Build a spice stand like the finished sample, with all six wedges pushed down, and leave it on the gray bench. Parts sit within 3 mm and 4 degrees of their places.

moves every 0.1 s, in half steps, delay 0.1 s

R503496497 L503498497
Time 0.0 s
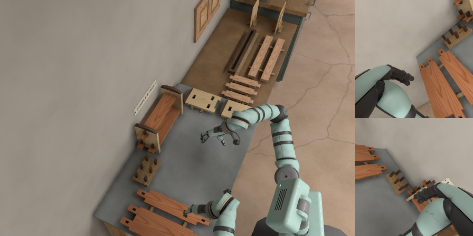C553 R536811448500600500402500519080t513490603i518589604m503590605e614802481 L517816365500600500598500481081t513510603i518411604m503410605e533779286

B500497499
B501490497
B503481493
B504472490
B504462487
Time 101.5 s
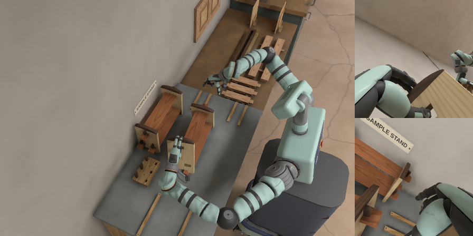C553 R538821536491599489421499561060t513490603i513589604m505537562e614797576 L498815449527526593501596472037t513486605i518436605m504436605e547828367

R458514412497488507500 L475546451532514495500
R458520412496488505500 L483546463533512494500
R460526413497488503500 L490544477532508495500
R460534416497488503500 L498542490527504496500
R461540417495490503500 L507540508517502495500
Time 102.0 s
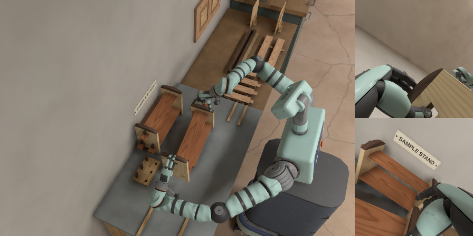C553 R525826511489598485415498552060t513490603i513589604m505537562e598799561 L490828435538499592502600501037t515486605i518436605m502436605e542843379

R465544420493490502500 L512536520507502498500
R465550423496490502500 L513526518503502500500
R466552424496490502500 L511514514t502463486m501511497
R467554427495492503500 L508504509
R470554432495492503500
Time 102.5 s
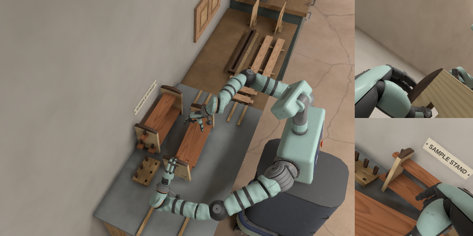C553 R514840488490598481410500544060t513490603i513589604m505537562e587808544 L492837438539490591504600509037t515486605i518436605m502436605e542850384

R477542448496492502500
R488528467
R496512486
hold
R503496503499500502500
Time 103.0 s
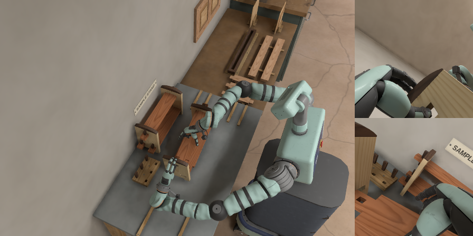C553 R508850475491597478408500539060t513490603i513589604m505537562e582815533 L492838438539491591504600509037t514486605i518436605m503436605e542850384

hold
Lt501463486
hold
R505496504 L506494502
R506496505 L508492506
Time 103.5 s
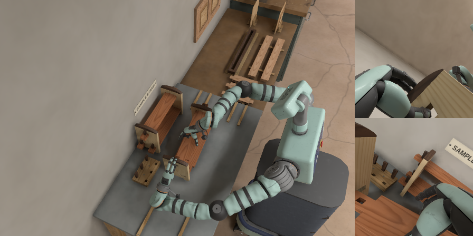C553 R508850475490597477408500539060t513490603i513589604m505537562e582815534 L492838438539491591504600509037t513486605i518436605m503436605e542850384

R506496505
hold
hold
hold
hold
hold
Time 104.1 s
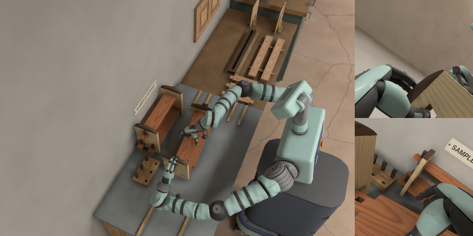C553 R508850476490597477408500539060t513490603i513589604m505537562e583815534 L492837439539491591504600509037t512486604i518436605m503436605e542850384

hold
hold
hold
hold
hold
hold
Lt504463486
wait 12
Lt505463486
hold
hold
hold
hold
hold
hold
hold
hold
R503504500
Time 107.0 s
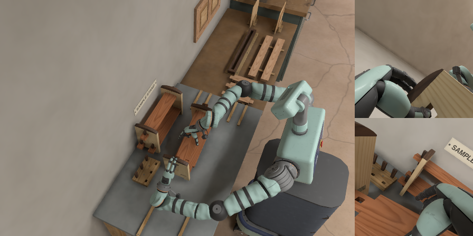C553 R508850476490597477408500539060t513490603i513589604m505537562e583815534 L492837439539491591504600509037t513486605i518436605m503436605e542850384

R503514497
R501524496
R501530496
R502528494
R502522494
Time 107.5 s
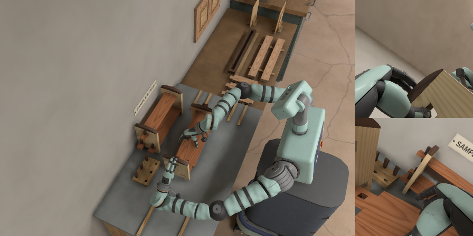C553 R508855475490597477408500539060t513490603i513589604m505537562e582818534 L492837439539491591504600509037t513486605i518436605m503436605e542850384

R501514496 L507494501
R501508498
hold
hold
Rt500508502i500492502
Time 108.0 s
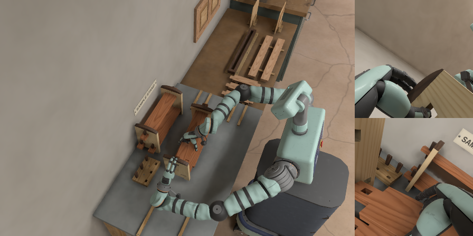C553 R507860474490597477408500539060t513490603i513589604m505537562e582821532 L492837439539491591504600509037t513486605i518436605m503436605e542850384

Rt500510502i500490502
hold
Rt500506500i500495500
Rt500501500i500499500
Rt500514501i500486501m500500499
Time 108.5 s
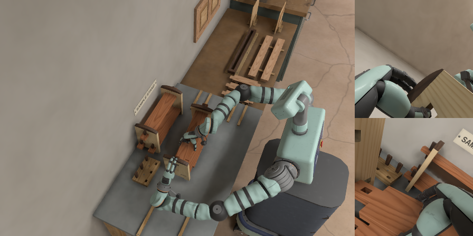C553 R507860474490597477408500539048t513498605i513580605m505537562e582821532 L492837439539491591504600509037t513486605i518436605m503436605e542850384

Rt501528500i502471500m500500497
Rt502539497i503461496
R504496501t502538496m500500497
R504492501496500502500t501539495i502462494m500500497
R504486501493500502500
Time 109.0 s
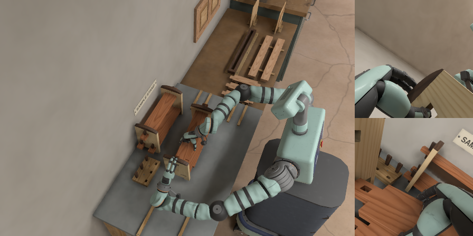C553 R507860474490597477408500540045t513500605i514578606m505537559e582821532 L492837439539491591504600509037t513486605i518436605m503436605e542850384

R503476503489500504500m500500497 Lt503463486
R503466503485500506500
R508460506484498507500 L506494502
R510456513484500507500t503539494m500500498
R511458519482500506500
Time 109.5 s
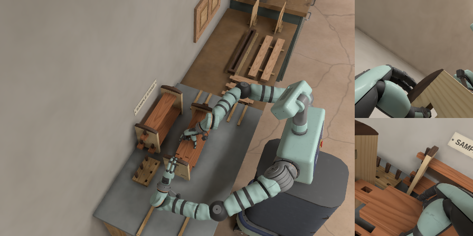C553 R507853474486593467408500539045t512500605i512578606m505537556e583820537 L492837439539491591504600509037t513486605i518436605m503436605e542850384

R512462520482500506500 L507496503
R512464523484500507500m500501498 L509498508498500499500
R512466523485500506500 L511500512
R512472520489500504500 L513500513498498499500
R510476516492500504500 L511498509
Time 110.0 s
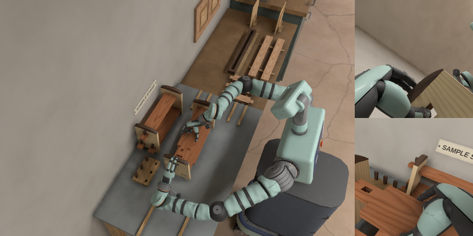C553 R509844479480586453408500539045t512500605i512578606m505538553e586821548 L493838440539491591504600508037t513486605i518436605m503436605e542851383

R508482509493500502500
R507488508494500501500
hold
hold
L506494502
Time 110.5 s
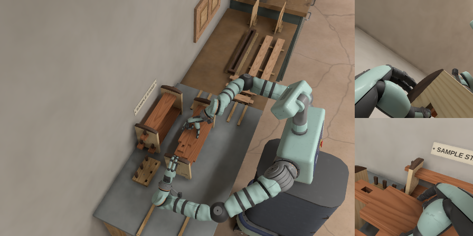C553 R510841481478583449408500539045t512500605i511578606m505538553e588821551 L493839441539491592505600508037t513486605i518436605m503436605e543851382

hold
hold
L506494505
R503494500 L507494508
R503496500 L510496510500500503500
L510496513
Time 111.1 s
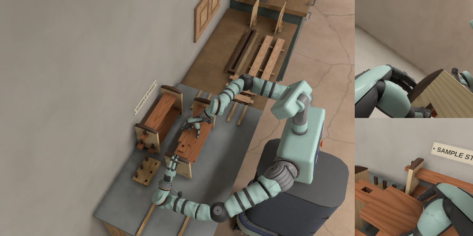C553 R510841481478583449408500539045t512500605i511578606m505538553e588821551 L494839442539491592504600508037t513486605i518436605m503436605e543851382

R506496499 L508494512t502463486m501512496
L508494509
R504494501
hold
hold
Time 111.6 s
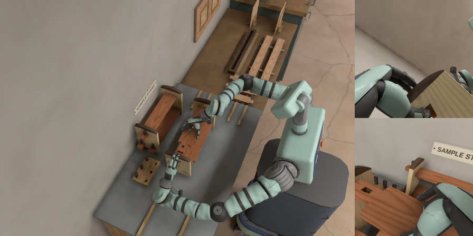C553 R510842480478583449408500539045t512500605i511578606m505538553e588821551 L495839444539492592504600508037t512486604i518436605m504436605e543851383

hold
L507494501
L508494499
L508494499
L509494502
L508494506
L508496509
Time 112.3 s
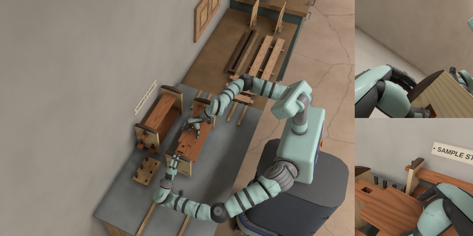C553 R510842480478583449408500539045t512500605i511578606m505538553e588821551 L495839444539491592504600508037t512486604i518436605m504436605e543851382

L510496510
L510494510
L509492508
L506494505t505463486
L506494502502500501500
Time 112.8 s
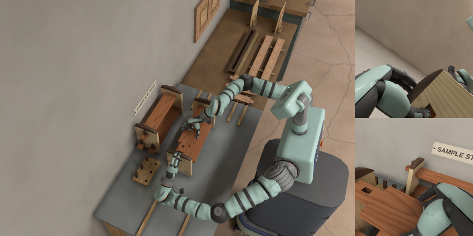C553 R510842480478583449408500539045t511500605i511578606m505538553e588821551 L496839446539492592504600507037t512486604i518436605m503436605e544852381

L506494502
hold
hold
R503496500
R504500498503500500500
R504506498505500497500
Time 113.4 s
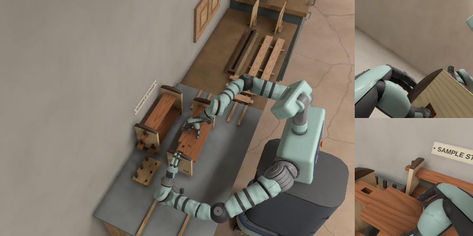C553 R510842480478583449408500539045t511500605i511578606m505538553e588821551 L496839447539492592503600508037t513486604i518436605m503436605e543852382

R504510495507498498500
R504510495507498498500
R503510497507500498500
R503508497505500497500
R504504498504500498500
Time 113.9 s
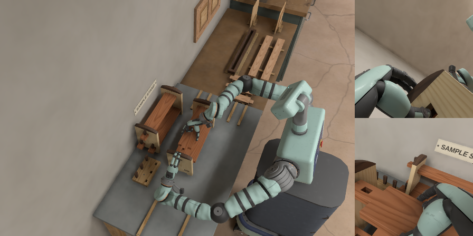C553 R510845479480586454408500539045t512500605i511578606m505538553e587821548 L496839447539492592503600508037t513486605i518436605m504436605e543852382

hold
R504496501
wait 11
Rt502539495i504462494
hold
L506494502499500502500
L506494505
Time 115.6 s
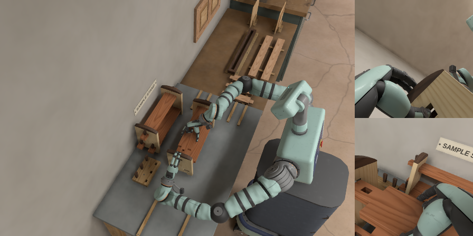C553 R510847479481588455408500539045t511500605i512578606m505538553e586821548 L496839447539491592503600508037t513486605i518436605m504436605e543852382

L507494508496500502500
L507494508496500502500
L508492506496500502500
L506492505
R503498500 L506496505499500502500
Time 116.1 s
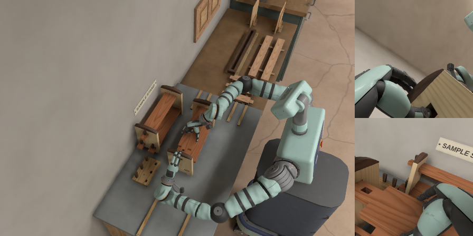C553 R510847479481588455408500539045t511500605i512578606m505538553e586821548 L497839448539495592502600504037t513486605i518436605m504436605e543851381

L505500504
R503500500 L505500504
L506500502
R506498499
hold
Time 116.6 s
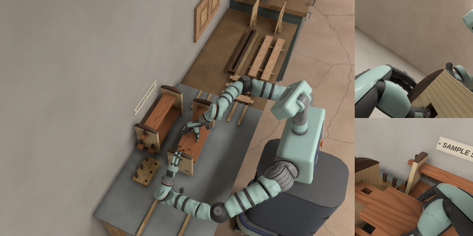C553 R510847479481588455408500539045t511500605i511578606m505538553e586821548 L497840448539496592501600504037t514486605i518436605m504436605e543851382

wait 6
L505496504
Rt504539495
hold
hold
Lt502468489i499520495m500510498
Lt500486497i500509498m500504499
Lt500501500i500499500m500499500
Lt500501500i500499500
R503496500 Lt500502500i500499500m500499500
Lt500502500i500498500m500498500
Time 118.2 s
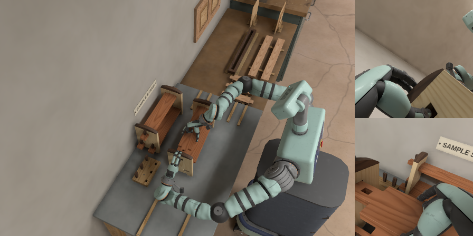C553 R510847479481588455408500539045t511500605i511578606m505538553e586822548 L497840448539496592501600504041t514487604i518434605m503434605e543851382

Lt500505500i500496500m500496500
Lt499507500i500495500m500494500
Li500497500m500496500
Lt499505500i499500500m500499500
Li500501500m500502500
L503498497t499503500
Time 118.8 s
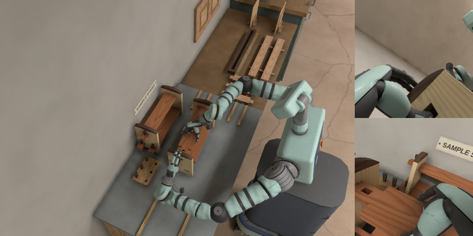C553 R510847479481588455408500539045t511500605i511578605m505538553e586822548 L497840448539496592501600504050t513491604i518430605m503429605e543851382

L500498490
L495498478t499502500
L490498468498500499500
L494498467497498495500t499501500
L501496467495494491500
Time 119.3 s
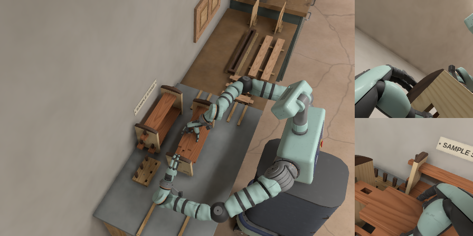C553 R510847479481588455408500539045t511500605i512578606m505538553e586822547 L495840443539496592502600503049t513492604i518430605m503431605e543851382

L511496470493488484500
L518496471492484478500t500498500e534480432
L520498475492480475500t501498500
L519500479490478474500t501497500
L519500482490478474500t501497500
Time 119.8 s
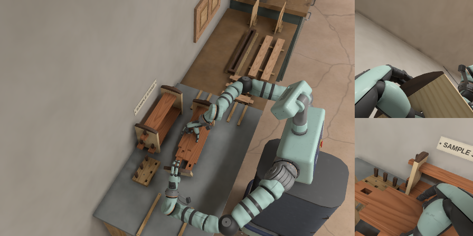C553 R510848479481588455408500539045t511500605i512578606m505538553e586822547 L497841435525497597521598497050t512493604i518430605m503431605e551846366

L518500484492476475500
Rt505539495 L516502487492476475500t502497500
L515502491492476475500
L514502496492476475500
L513504500492478475500t501499501
